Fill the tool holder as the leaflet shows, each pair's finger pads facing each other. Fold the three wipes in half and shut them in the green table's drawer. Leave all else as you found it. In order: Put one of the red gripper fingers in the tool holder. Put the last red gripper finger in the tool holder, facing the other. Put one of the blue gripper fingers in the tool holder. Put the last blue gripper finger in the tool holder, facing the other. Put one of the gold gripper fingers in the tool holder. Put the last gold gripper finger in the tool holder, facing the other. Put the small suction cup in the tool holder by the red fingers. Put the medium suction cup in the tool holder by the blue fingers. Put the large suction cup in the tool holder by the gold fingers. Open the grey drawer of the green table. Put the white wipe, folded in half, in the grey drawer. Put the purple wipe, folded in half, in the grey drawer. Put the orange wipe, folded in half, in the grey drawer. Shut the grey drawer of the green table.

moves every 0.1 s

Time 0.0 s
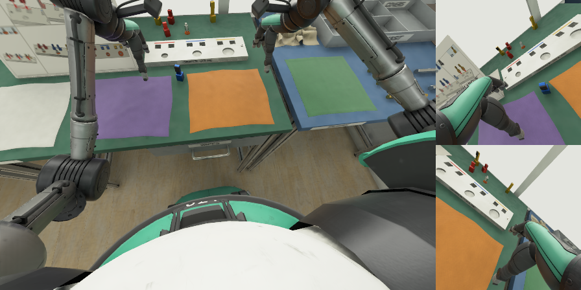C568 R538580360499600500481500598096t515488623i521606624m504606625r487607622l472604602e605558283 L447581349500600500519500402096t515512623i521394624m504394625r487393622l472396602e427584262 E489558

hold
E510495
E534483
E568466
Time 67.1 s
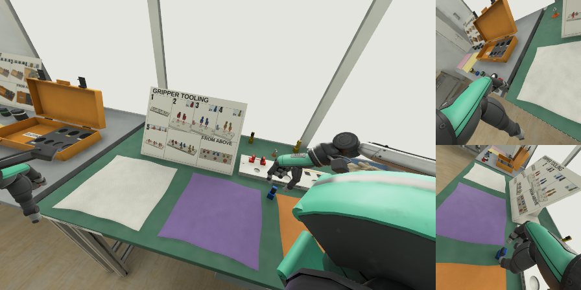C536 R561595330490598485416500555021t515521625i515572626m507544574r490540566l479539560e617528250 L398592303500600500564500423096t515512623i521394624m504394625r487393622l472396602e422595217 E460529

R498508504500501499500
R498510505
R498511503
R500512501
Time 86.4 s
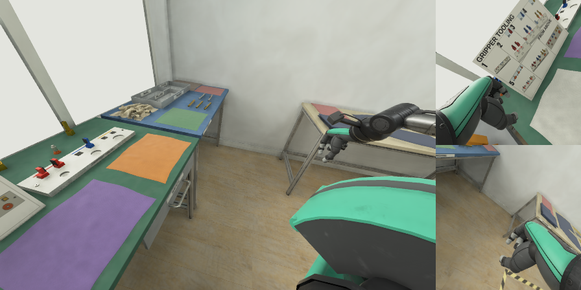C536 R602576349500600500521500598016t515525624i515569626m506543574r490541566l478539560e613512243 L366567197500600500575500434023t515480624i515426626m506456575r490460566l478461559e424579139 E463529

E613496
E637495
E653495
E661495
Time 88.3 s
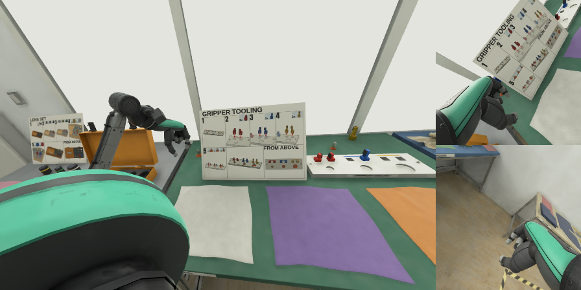C532 R631578135500600500599500488016t515525624i515569626m506543574r490541566l478539560e526513115 L458569357500600500442500419023t515480624i515426626m506456575r490460566l478461559e406581294 E549526

L492500493500498500500 B500506488
L489500491500497500500 B500508485
L488500490500496500500 B500510482
L488500489499496500500 B500511480
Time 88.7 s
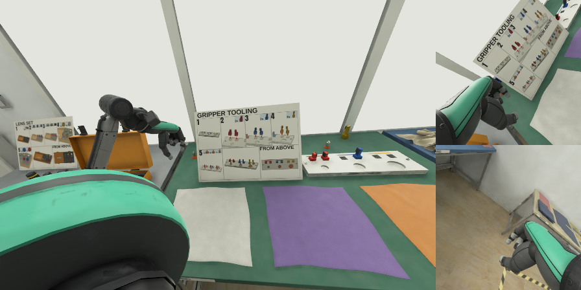C532 R631578135500600500599500488016t515525624i515569626m506543574r490541566l478539560e526513115 L454569353500600501446501416023t515480624i515426626m506456575r490460566l478461559e406584290 E549526

L489500488499496500500 B499511480
L489500488500496500500 B499510481
L490499489500497500500 B500509483
L493499491500498500500 B500508485
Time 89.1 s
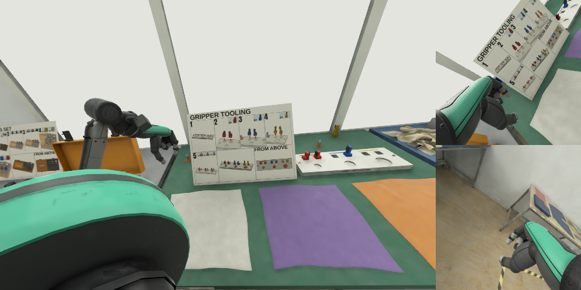C532 R631577135500600500599500488016t515525624i515569626m506543574r490541566l478539560e527513115 L450569348501600500450501413023t515480624i515426626m506456575r490460566l478461559e407587286 E549526

L496500494500498501500 B500506489
L497500497 B500503494
hold
hold
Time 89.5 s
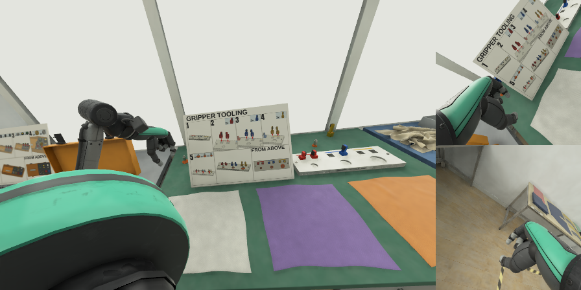C532 R631577135500600500599500488016t515525624i515569626m506543574r490541566l478539560e527513114 L448569346500600501452501412023t515480624i515426626m506456575r490460566l478461559e407587284 E549526

hold
L500500500
hold
hold
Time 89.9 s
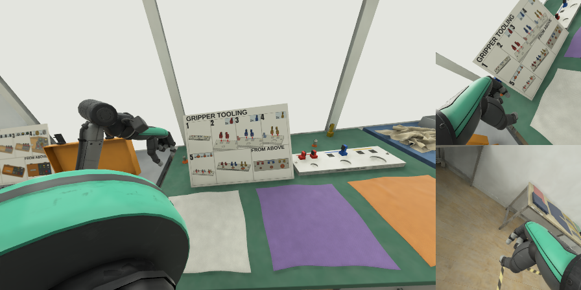C532 R631577135500600500599500488016t515525624i515569626m506543574r490541566l478539560e527513114 L448569346500600500452500412023t515480624i515426626m506456575r490460566l478461559e407587284 E549526

hold
hold
Le491492493
Le482484486
Le480479484
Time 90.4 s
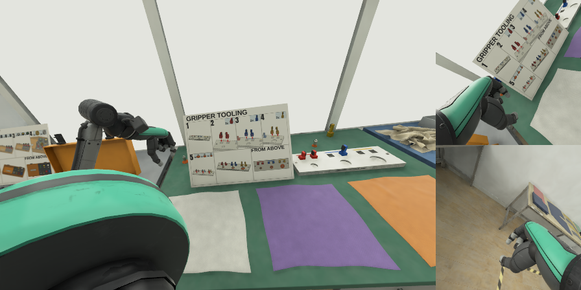C532 R631578135500600500599500488016t515525624i515569626m506543574r490541566l478539560e526513114 L448569346500600500452500412023t515480624i515426626m506456575r490460566l478461559e403584281 E549526

Le481478484
Le482477483
Le483475483
Le485475484
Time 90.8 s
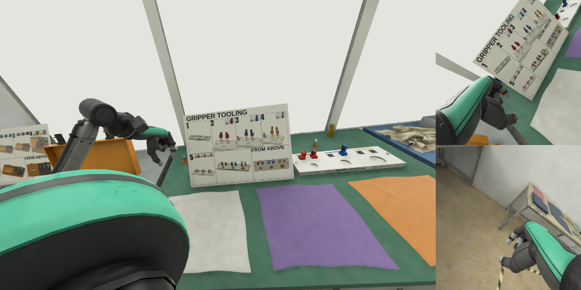C532 R631578135500600500599500488016t515525624i515569626m506543574r490541566l478539560e526513114 L448569346500600500452500412023t515480624i515426626m506456575r490460566l478461559e395574275 E549526

Le487476485
Le491483488
hold
hold
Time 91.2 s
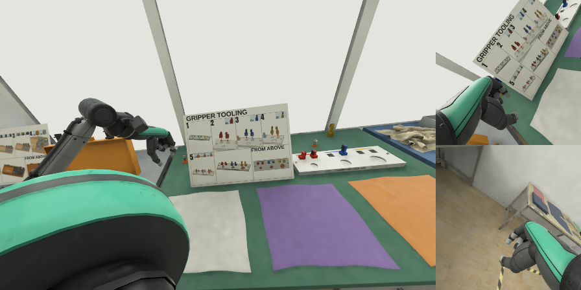C532 R631577135500600500599500488016t515525624i515569626m506543574r490541566l478539560e526513115 L448569346500600500452500412023t515480624i515426626m506456575r490460566l478461559e391566270 E549526

hold
L495500508499501498500e503507506
L489500516497503496500e506512514
L483501526495505493500
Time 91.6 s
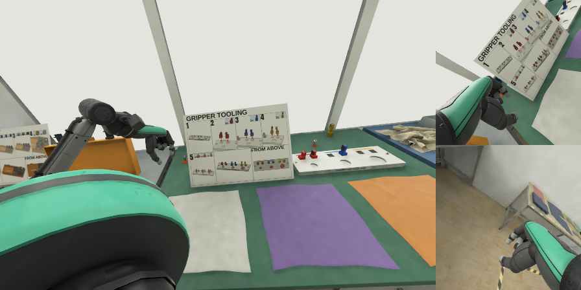C532 R631578135500600500599500488016t515525624i515569626m506543574r490541566l478539560e526513115 L446569349503600499450500413023t515480624i515426626m506456575r490460566l478461559e393569273 E549526

L478502532494506491500
L477501535494506491500
L479501536495506491500
L488502538496504493500
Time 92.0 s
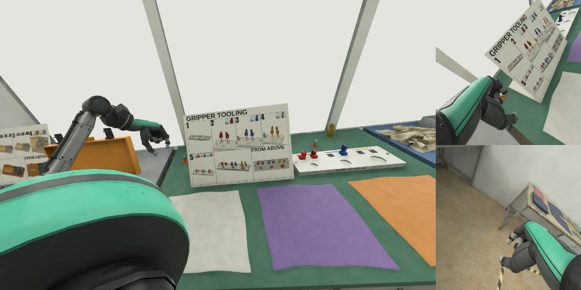C532 R631577135500600500599500488016t515525624i515569626m506543574r490541566l478539560e527513114 L437569363516598488442500418023t515480624i515426626m506456575r490460566l478461559e394568283 E549526

L497503540497501495500
L501503542497499496500
L502504542497499495500
L502504541497499495500
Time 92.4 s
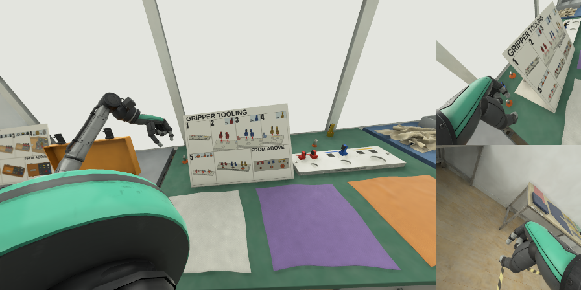C532 R631578135500600500599500488016t515525624i515569626m506543574r490541566l478539560e526513114 L437571381524596482441500419023t515480624i515426626m506456575r490460566l478461559e398562297 E549526

L503504541498499496500
L509506539499500498500e513479528
L514508536e513478525
L514508528
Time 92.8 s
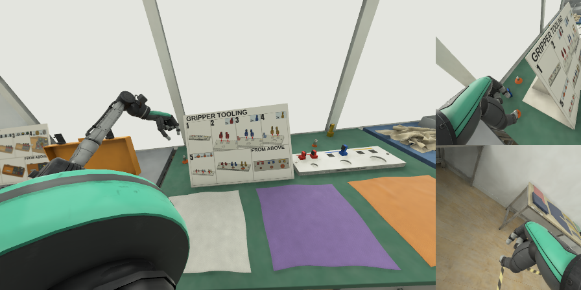C532 R631577135500600500599500488016t515525624i515569626m506543574r490541566l478539560e527513114 L441573397528594479441499419023t515480624i515426626m506456575r490460566l478461559e404553310 E549526

L511506520501499500500
L506503510
L502501503
L500500500
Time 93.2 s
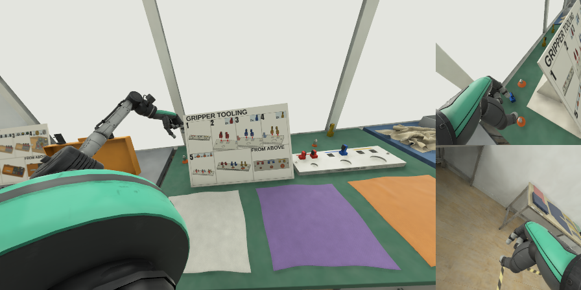C532 R631577135500600500599500488016t515525624i515569626m506543574r490541566l478539560e526513114 L443575403528594480441500419023t515480624i515426626m506456575r490460566l478461559e406550314 E549526

hold
L500500501
L503502505499499499500
L507505510499499498500
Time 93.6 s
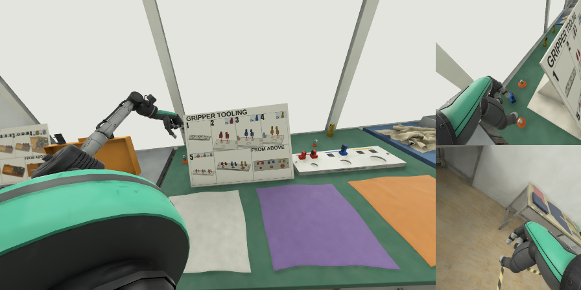C532 R631577135500600500599500488016t515525624i515569626m506543574r490541566l478539560e526513115 L444576404529594479442500418023t515480624i515426626m506456575r490460566l478461559e407549314 E549526

L510508515498498497500
L512510520497497496500
L514511522497496496500
L514511522498496496500
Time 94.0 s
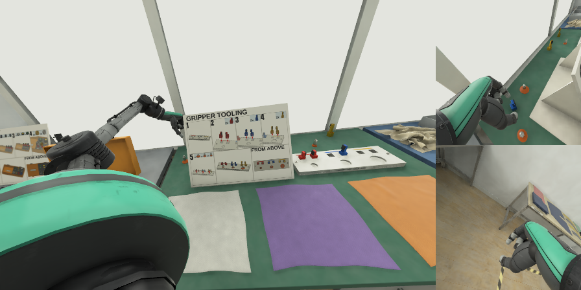C532 R631577135500600500599500488016t515525624i515569626m506543574r490541566l478539560e526513114 L450580413535591477446499416023t515480624i515426626m506456575r490460566l478461559e413544321 E549526

L512513519498497496500
L510517515499497497500
L508522510
L506525506
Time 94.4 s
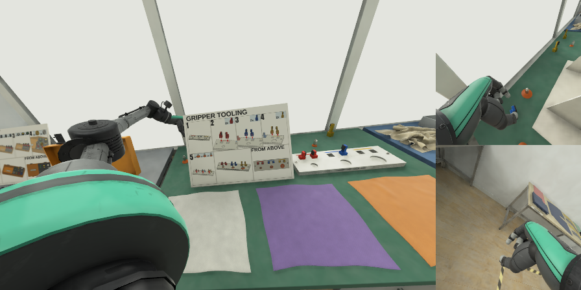C532 R631577135500600500599500488016t515525624i515569626m506543574r490541566l478539560e526513114 L454588418539589476448500415023t515480624i515426626m506456575r490460566l478461559e421539327 E549526

L504522504
L503516502
L502508501
hold
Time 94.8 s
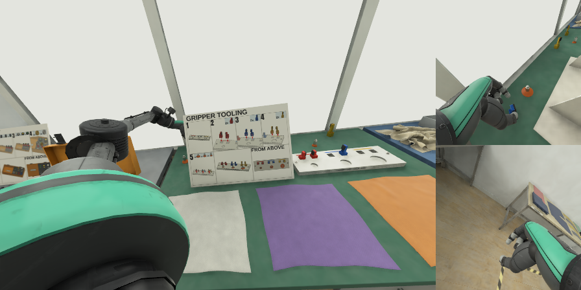C532 R631577135500600500599500488016t515525624i515569626m506543574r490541566l478539560e526513114 L456594419539589476448500415023t515480624i515426626m506456575r490460566l478461559e424539329 E549526

hold
L500502500
L501505500500499500500
L502509500
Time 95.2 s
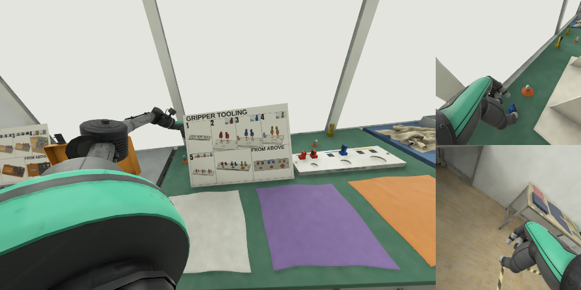C532 R631577135500600500599500488016t515525624i515569626m506543574r490541566l478539560e526513114 L456595419539589477449500414023t515480624i515426626m506456575r490460566l478461559e424540329 E549526

L501512499500499500500
L501513499500499500500
L500513500
L500510500
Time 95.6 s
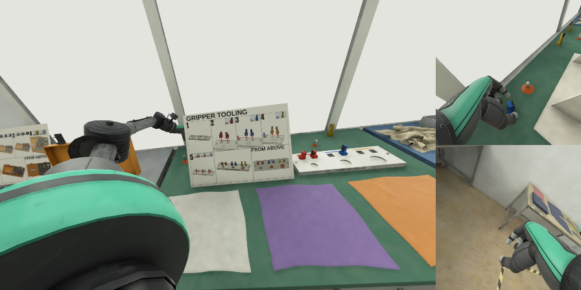C532 R631577135500600500599500488016t515525624i515569626m506543574r490541566l478539560e526513114 L456601419539589477450500414023t515480624i515426626m506456575r490460566l478461559e425541329 E549526

L500507500
L501504500
hold
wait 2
Lt500495500i500506499
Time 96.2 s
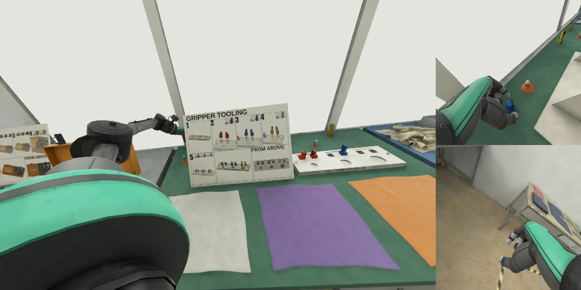C532 R631577135500600500599500488016t515525624i515569626m506543574r490541566l478539560e526513114 L456603419539589477450500414023t515480624i515426626m506456575r490460566l478461559e425541329 E549526

hold
Li500506500
Lt500497500i500504500
Lt500497500i500503500
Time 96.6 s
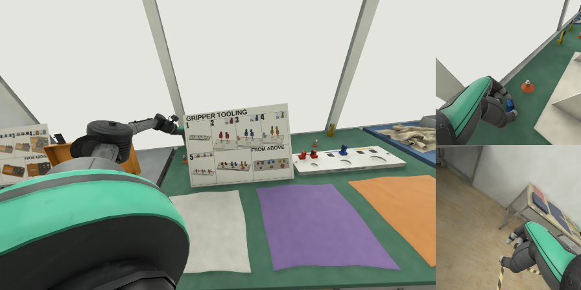C532 R631577135500600500599500488016t515525624i515569626m506543574r490541566l478539560e526513114 L456603419539589477450500414015t515475624i515433625m506456575r490460566l478461559e425541329 E549526

Lt500497500i500505500
Lt500497500
Lt500496500i500504500
Li500505500
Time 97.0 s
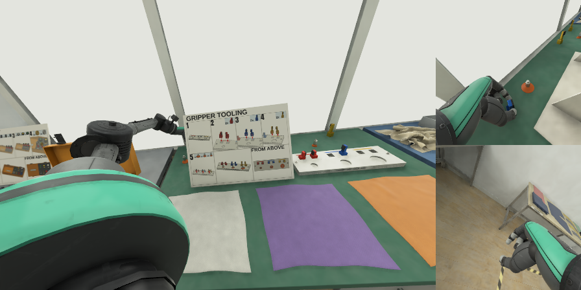C532 R631577135500600500599500488016t515525624i515569626m506543574r490541566l478539560e526513114 L456603419539589477450500414010t515472624i516437625m506456575r490460566l478461559e425541329 E549526

Lt499496500i500505500
Lt499497500i500505500
Lt499500500i500501500
Lt501494498i501507497m500500499
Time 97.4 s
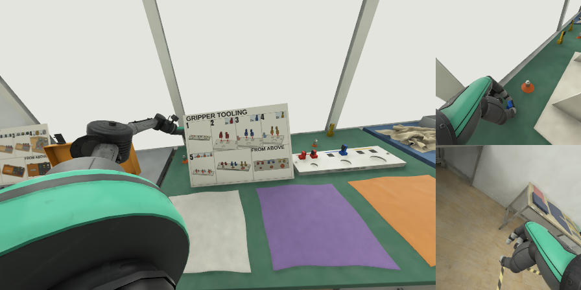C532 R631577135500600500599500488016t515525624i515569626m506543574r490541566l478539560e526513114 L456603419539589477450500414006t515469624i515440626m506456575r490460566l478461559e425541329 E549526

Lt501487496i502513495m500500497r500500497l501499498
Lt502483494i503516493l501499497
Lm500500497r500500497
Lm500500497r500500497l501499498
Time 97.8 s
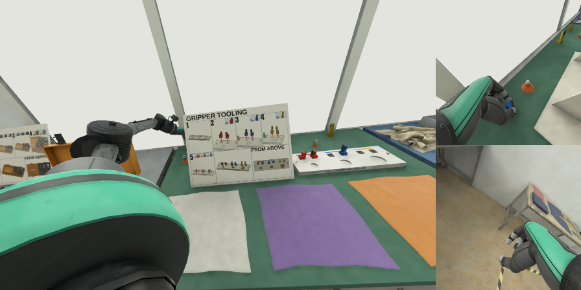C532 R631577135500600500599500488016t515525624i515569626m506543574r490541566l478539560e526513114 L456603419539589477450500414004t515468624i516442625m506456572r490460563l479460557e425541329 E549526

Lm500500497r500500497l501499498
Lm500500497l500500498
Lm500500497r500500497l500500498
hold
L499495500m500500497r500499497l500499498
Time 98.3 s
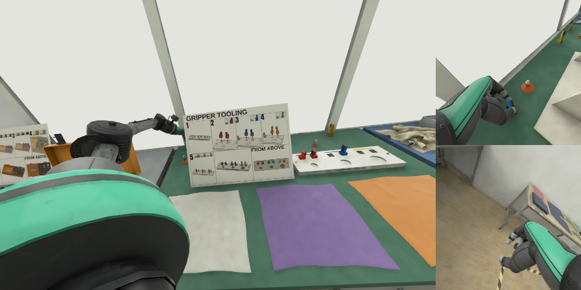C532 R631577135500600500599500488016t515525624i515569626m506543574r490541566l478539560e526513114 L456603419539589477450500414004t515467624i516442625m507456567r490460559l479460554e425541329 E549526

L499487500
L498478500m500500497l500499498
L496469499
L493464497t502484495m500499498r500499499l500499499
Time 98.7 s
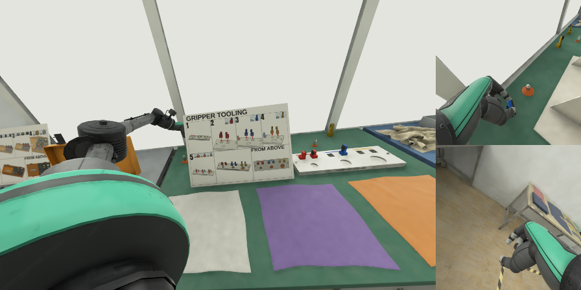C532 R631577135500600500599500488016t515525624i515569626m506543574r490541566l478539560e526513114 L455594419539589477450500414004t515467624i516442625m507456564r490459557l478459552e422540328 E549526

L492462496
L490467491
L487475482t503484495i503515495r499498499
L484481475
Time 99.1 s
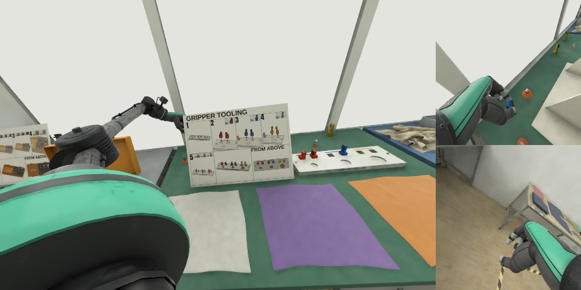C532 R631577135500600500599500488016t515525624i515569626m506543574r490541566l478539560e526513114 L452581416539589478450500413004t515467624i516442625m507455563r490458556l478458551e415542322 E549526

L482483471
L482485470
L482487469t502485495i501517493
L482489468
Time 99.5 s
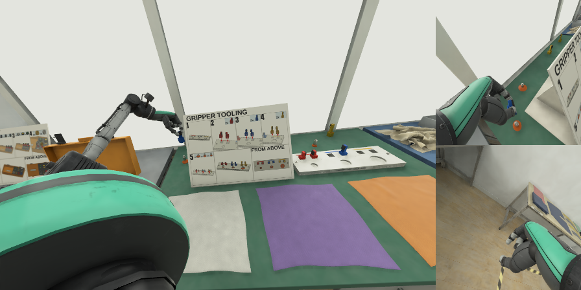C532 R631577135500600500599500488016t515525624i515569626m506543574r490541566l478539560e527513114 L444574404539589478450501413004t516467624i518441626m507455563r489457556l478458551e406555313 E549526

L483490467
L487492465
L494495463499502501500e489515476
L499497462500503502500e489513475
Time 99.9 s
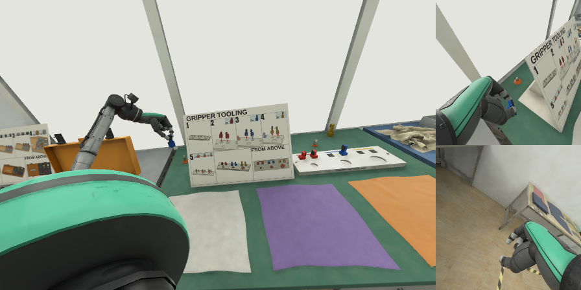C532 R631577135500600500599500488016t515525624i515569626m506543574r490541566l478539560e527513114 L437571387539590478450501413004t516467624i516442625m507455563r489457556l478458551e401563302 E549526

L502498462500503502500
L502498462500503501500
L501498462500503501500
L500498466500503501500
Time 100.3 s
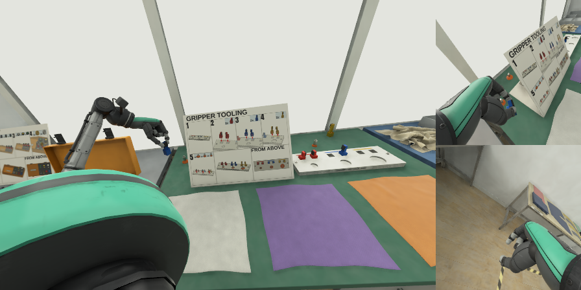C532 R631578135500600500599500488016t515525624i515569626m506543574r490541566l478539560e526513114 L437570371536591479448501415004t516467624i516442625m507455563r489457556l478458551e398570291 E549526

L501498473500502501500
L501499483500502501500
L501500492
L501500498499501500500
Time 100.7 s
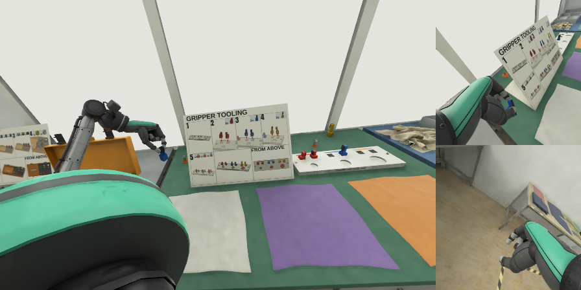C532 R631578135500600500599500488016t515525624i515569626m506543574r490541566l478539560e526513115 L437569363534592479446501416004t516467624i516442625m507455563r489457556l478458551e398573286 E549526

hold
hold
L507500494
L514501486
